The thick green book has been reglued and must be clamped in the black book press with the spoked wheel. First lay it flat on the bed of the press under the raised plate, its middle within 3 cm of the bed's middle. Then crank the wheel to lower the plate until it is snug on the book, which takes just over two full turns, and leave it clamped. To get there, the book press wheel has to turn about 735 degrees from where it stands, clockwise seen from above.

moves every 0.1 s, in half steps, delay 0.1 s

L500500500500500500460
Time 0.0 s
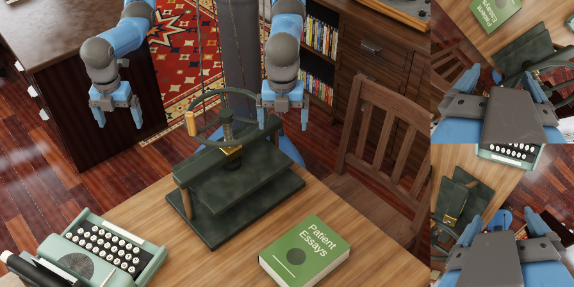C546 R411718487500600500401500515094e422683562 L517716471500600500401500515094e529682546

R500498500497498499500 L501498497498498501460
R502496499494496499500 L503498493497494502460
R504494495489492498500 L508498483496486505500
R505492489481486496500 L510496472494478509500
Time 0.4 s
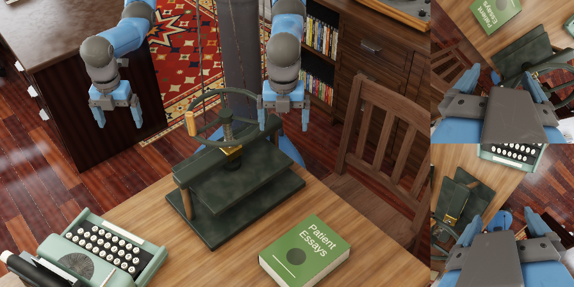C546 R411717486501600495401502511094e422685563 L518716469498600498400498509082e530681545

R507486486475482495500 L513494462489474512460
R510478486472480494500 L516496458487470513460
R513466484470478494500 L516496456487468513460
R516458485471478493500 L516494456487468513460
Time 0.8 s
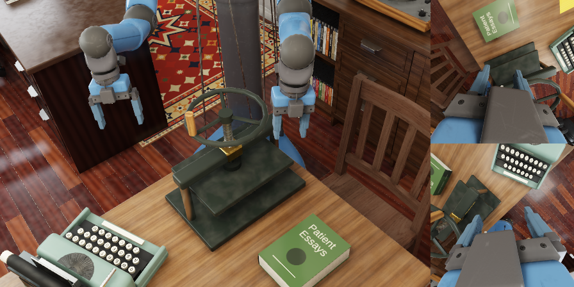C546 R413712482508597475400507495094e421690568 L521715459490599488401489487046e533679543

R520448487471478493500 L516494456487468513460
R523434487471478493500 L516494456487468513468
R528420491471476493500 L516494456487468513500
R530410495471476493500 L515494454487470513500
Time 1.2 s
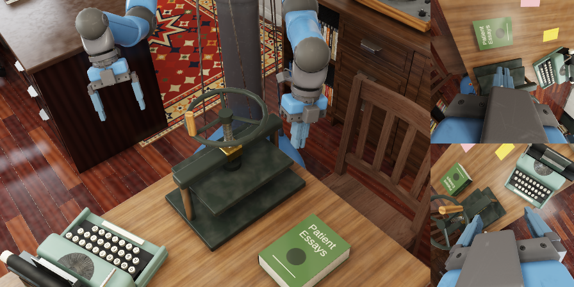C546 R419698480519588457403509476094e420692570 L525714449485596476409477465000e537676541

R531408499474478493500 L518494455487470513500
R529410505477480494500 L519494456487468513500
R523428506482482495500 L519494456487468513500
R513454506488488496500 L518494455487468513500
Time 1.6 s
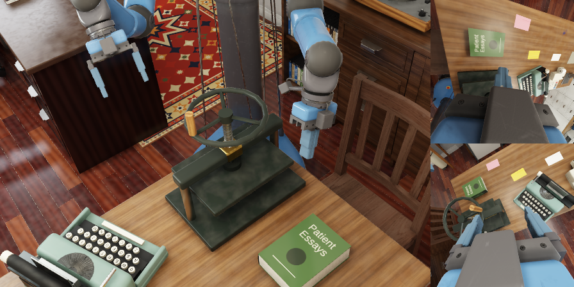C546 R425679480530578446409507460094e419689568 L529713439482591463423464447000e540673540

R507476503493494497500 L517494457489470512500
R503492501 L515494461491472511500
L512494471492478510500
L508496480494486506500
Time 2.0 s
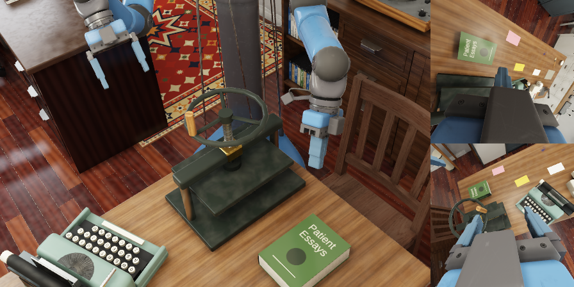C546 R426676481533576444410507457094e418689568 L533712431483587453439454436000e541669538

L505498489495492503500
hold
hold
hold
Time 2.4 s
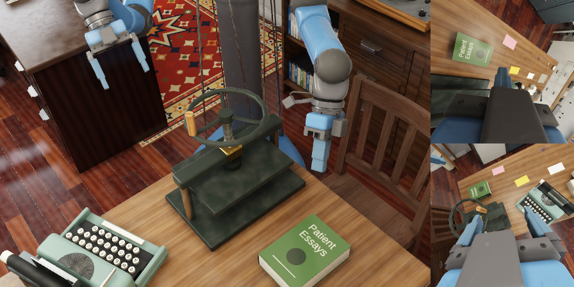C546 R426676481533576444410507457094e418689567 L533712429484586451442451434000e541669538

hold
L500500500
R500506500e500508500 L500506500e499504498
R501516502e500518500 L500516500e499516498
R501524502e500526500 L500524500e500526500
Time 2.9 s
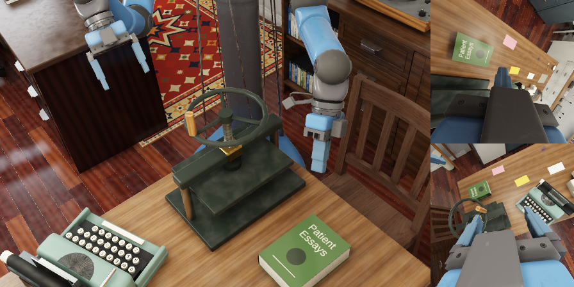C546 R426678481533576444410507457094e418691568 L533714429484586451442451434000e541671538

R500530500e500532500 L500530500e500532500
R500538500e500538500 L500538500e500536500
R500546500e499544503 L500544500e500540500
R500548500e501546504 L500548500e500542500
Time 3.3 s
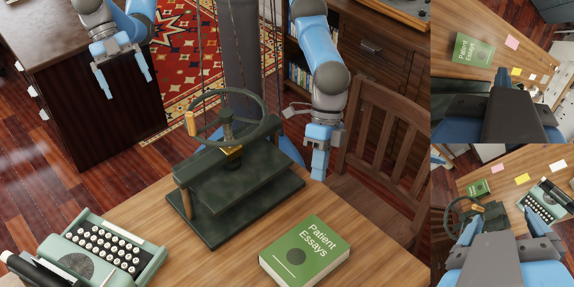C546 R426687481533576444410507457094e418699568 L533722429484586451442451434000e541679538

R498544501e499544503 L499544503e500542500
R498540501e500540500 L499540503e500540500
R501538502e500538500 L500536500e500536500
R501534502e500538500 L500534500e499536498
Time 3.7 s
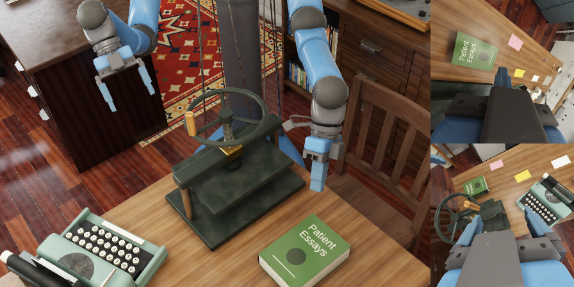C546 R426696481533576444410507457094e418708568 L533732429484586451442451434000e541688538

R500536500e500538500 L500536500e500538500
R500536500e500538500 L501538502e500538500
R500536500e500538500 L501536502e500536500
R501536502e500538500 L500534500e500536500
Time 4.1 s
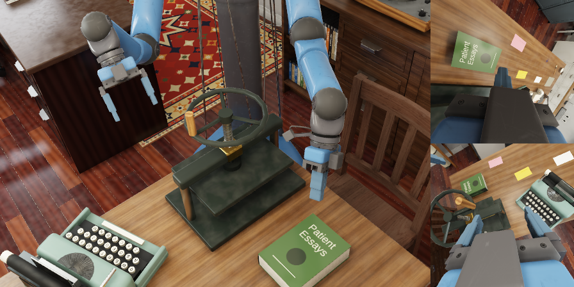C546 R426705480533576444410507457094e418717568 L533740429484586451442451434000e541697538

R501536502e500538500 L500534500e499536498
R500536500e499538498 L498536501e500538500
R500538500e500540500 L499540503e500540500
R498538501e500540500 L501540502e500538500
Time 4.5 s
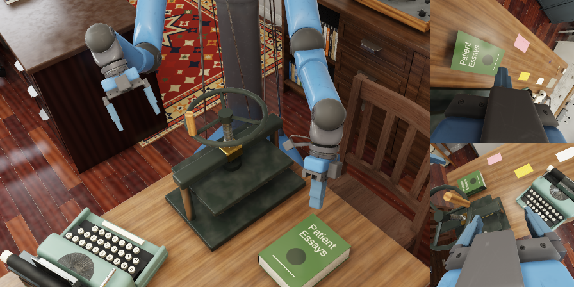C546 R426713481533576444410507457094e418725568 L533749429484586451442451434000e541705538

R499538503e500538500 L500536500e499536498
R501536502e500538500 L500536500e499536498
R500536500e502538499 L500536500e499536498
R500534500e499538498 L500534500e500536500
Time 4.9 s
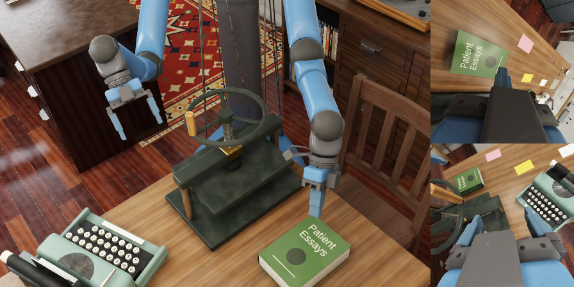C546 R426722481533576444410507457094e418734568 L533757429484586451442451434000e541713538

R500538500e500538500 L501536502e500538500
R500536500e500538500 L501536502e500538500
R501534502e499538498 L500536500e500536500
R501536502e499538498 L500536500e499538498
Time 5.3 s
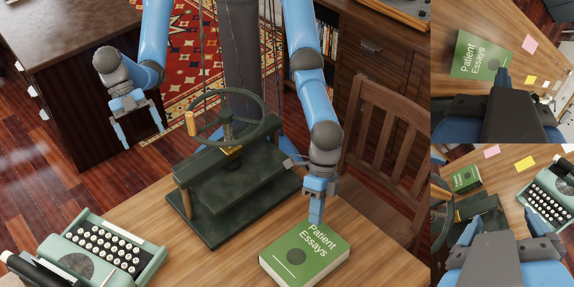C546 R426730481533576444410507457094e418742568 L533766429484586451442451434000e541722538

R500540500e500540500 L498538501e500540500
R500538500e500540500 L498538501e500538500
R500538500e500538500 L500538500e500538500
R500536500e500538500 L501536502e500538500
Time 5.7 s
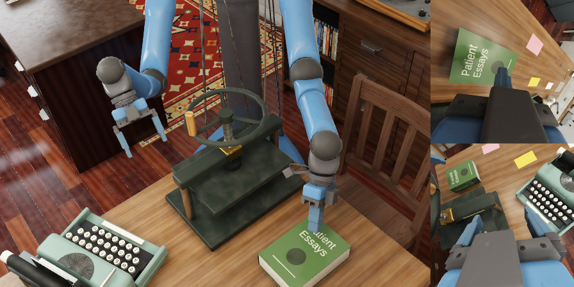C546 R426739480533576444410507457094e418751568 L533774429484586451442451435000e541731538

R499536503e500538500 L501536502e500536500
R499534503e500536500 L500534500e499534498
R500534500e499536498 L500534500e499536498
R500530500e499534496 L500530500e499538498
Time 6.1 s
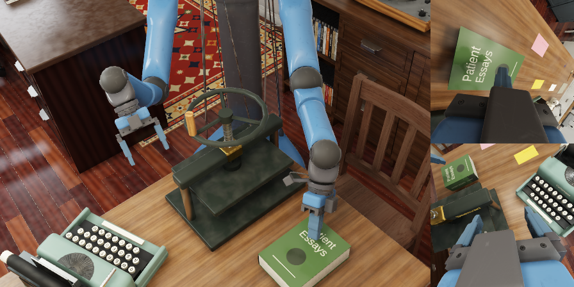C546 R426747481533576444410507457094e418759568 L533782429484586451442451435000e541739538

R500524500e498530494 L500524500e499534498
R500516500e499520496 L501516502e499522498
Re500510500 Le500510500
hold
